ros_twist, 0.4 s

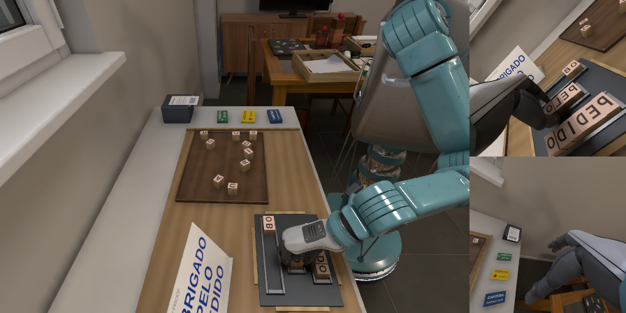R 477 74 448, 0 0 -100, 100 0 0, 96, tips 15 -12 123, 21 106 124, 4 106 125. L 122 622 43, 1 -1 -100, -85 -52 0, 15, tips 15 -25 124, 15 -66 126, 7 -45 63. Base. Camera 83 921 555, 42 -65 -64, -84 -54 -1

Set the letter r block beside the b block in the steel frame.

right_twist: {linear: {x: 0.000, y: 0.000, z: 0.000}, angular: {x: 0.00, y: 0.00, z: 0.00}}
right_gripper: {position: 0.096}
right_thumb: {thumb_x: 0.000, thumb_y: 0.000, thumb_z: 0.000}
right_index: {index_x: 0.000, index_y: 0.000, index_z: 0.000}
right_middle: {middle_x: 0.000, middle_y: 0.000, middle_z: 0.000}
left_twist: {linear: {x: 0.022, y: -0.015, z: 0.053}, angular: {x: 0.00, y: 0.03, z: 0.11}}
left_gripper: {position: 0.026}
left_thumb: {thumb_x: 0.000, thumb_y: 0.015, thumb_z: 0.000}
left_index: {index_x: 0.000, index_y: -0.022, index_z: 0.000}
left_middle: {middle_x: -0.002, middle_y: 0.006, middle_z: 0.022}
cmd_vel: {linear: {x: 0.000, y: 0.000}, angular: {z: 0.000}}
